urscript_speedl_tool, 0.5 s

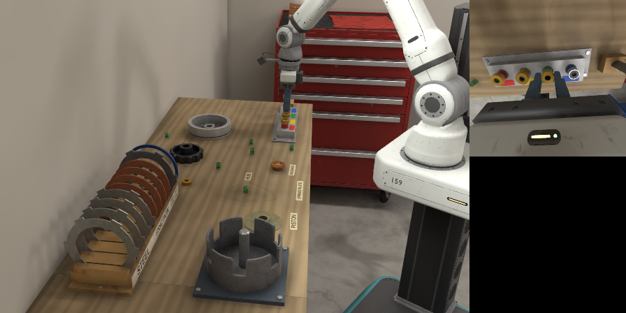R 170 599 1601, -1 100 0, 14 0 99, 24. Base. Camera 666, 0 44 90, 100 0 0

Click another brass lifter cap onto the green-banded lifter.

speedl(in_tool([0.000, 0.000, 0.025, 0.00, 0.00, 0.00]), a=5)
rq_move(255)
set_base([0.000, 0.000, 0.000])
